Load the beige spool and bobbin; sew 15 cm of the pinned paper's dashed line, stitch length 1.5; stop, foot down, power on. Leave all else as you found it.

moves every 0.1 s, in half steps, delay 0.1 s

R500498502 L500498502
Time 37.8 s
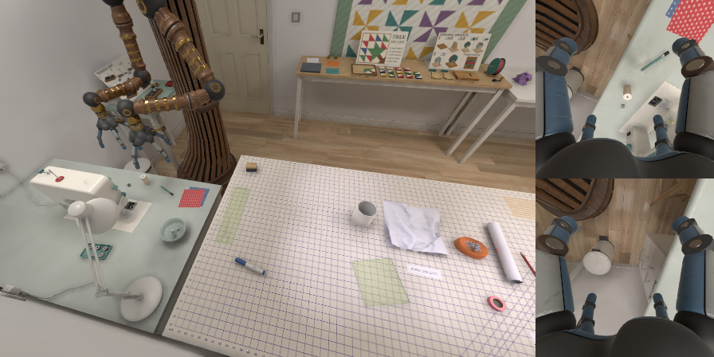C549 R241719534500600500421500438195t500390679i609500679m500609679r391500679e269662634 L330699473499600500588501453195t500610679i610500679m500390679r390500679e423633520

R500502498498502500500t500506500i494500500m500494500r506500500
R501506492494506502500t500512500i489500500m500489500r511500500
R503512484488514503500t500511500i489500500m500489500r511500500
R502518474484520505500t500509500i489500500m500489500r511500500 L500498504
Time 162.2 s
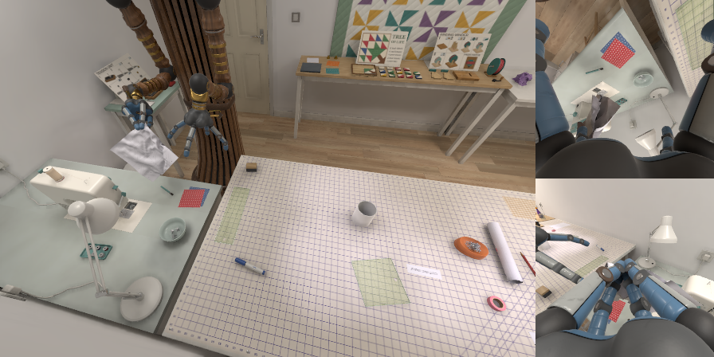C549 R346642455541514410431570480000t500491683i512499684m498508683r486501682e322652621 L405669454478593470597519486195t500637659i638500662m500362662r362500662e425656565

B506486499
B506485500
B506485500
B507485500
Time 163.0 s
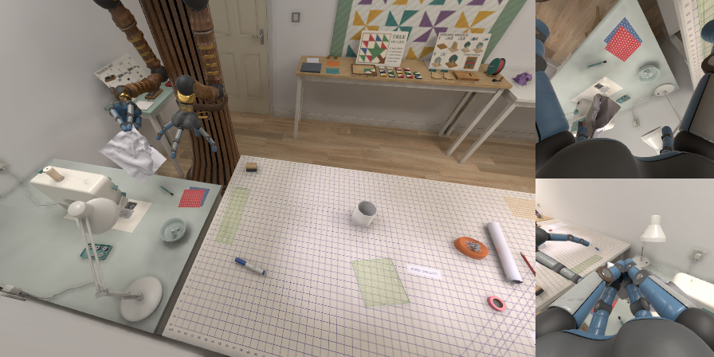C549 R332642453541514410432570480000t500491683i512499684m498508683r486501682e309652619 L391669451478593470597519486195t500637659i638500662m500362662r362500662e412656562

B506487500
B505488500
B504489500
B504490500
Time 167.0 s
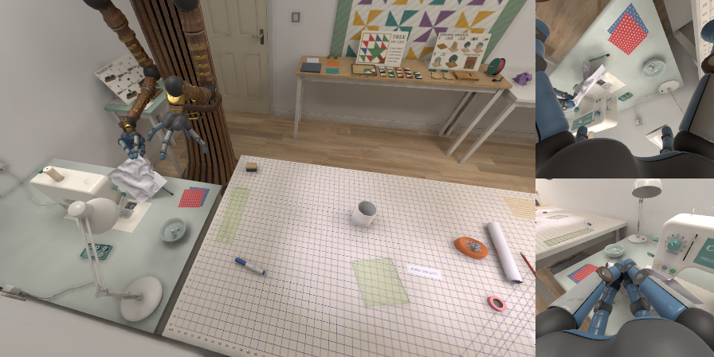C549 R310695463544514411432570478000t500491683i512499684m498508683r486501682e297651623 L381669450478593470597519486195t500637659i638500662m500362662r362500662e402656560

R496552554504500502500
R496550556506500502500
R496546556504500502500
R494548557504500504500
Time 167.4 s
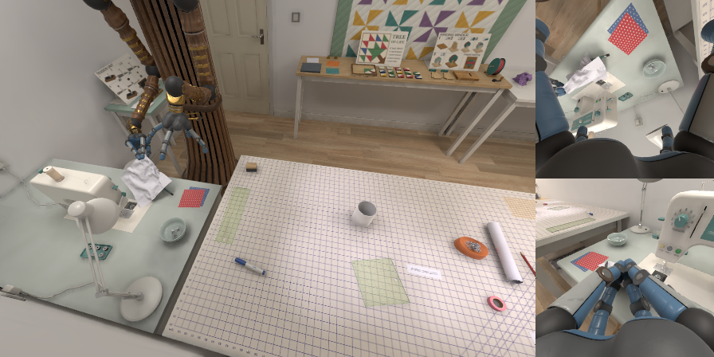C549 R309707475544517412431570479000t500491683i512499684m498508683r486501682e299649628 L381669450478593470597519486195t500637659i638500662m500362662r362500662e402656560

R494548555504500504500
R494550555506500502500
R493548553506498502500
R493548545508500503500
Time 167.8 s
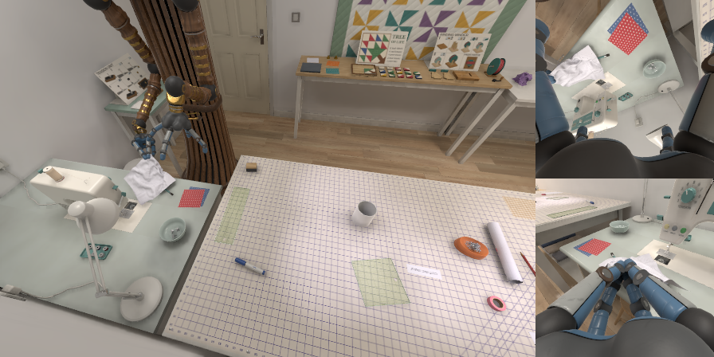C549 R308718487543521412430569482000t500491683i512498684m498508683r486501682e302647632 L381669450478593470597519486195t500637659i638500662m500362662r362500662e402656560

R492548537510502505500
R492548531510502505500
R492546527510500505500
R491540521510500505500
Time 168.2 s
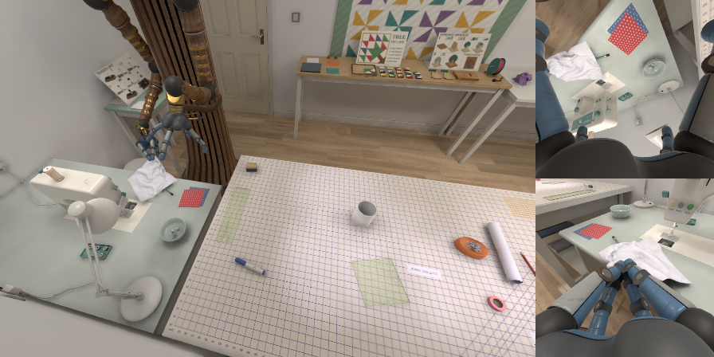C549 R306729495542528414428568487000t500491683i512498684m498508683r486501682e303646634 L381669450478593470597519486195t500637659i638500662m500362662r362500662e402656560

R493530516508502505500
R497518510
hold
hold
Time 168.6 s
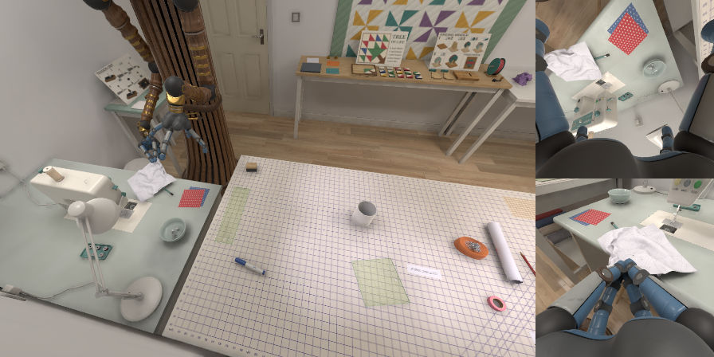C549 R305736498540534415426566491000t500491683i512498684m498508683r486501682e302646634 L381669450478593470597519486195t500637659i638500662m500362662r362500662e402656560

hold
hold
hold
hold
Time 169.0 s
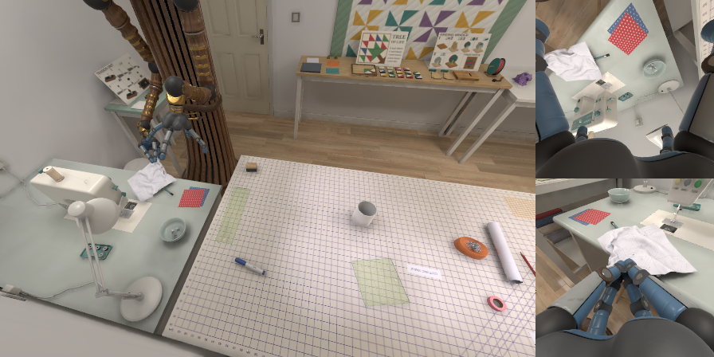C549 R305736498540534415426566491000t500491683i512498684m498508683r486501682e302646634 L381669450478593470597519486195t500637659i638500662m500362662r362500662e402656560

hold
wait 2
L496500502500498500500
L484512507504492498500
L467528512508484495500
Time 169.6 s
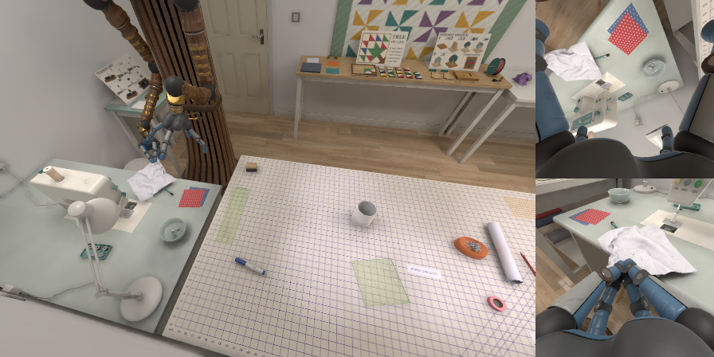C549 R305736498540534415426566491000t500491683i512498684m498508683r486501682e302646634 L381669450478593470597519486195t500637659i638500662m500362662r362500662e402656560

L449544517510476495500
L435554520512470493500
L429560523514468493500
L429560523516468493500
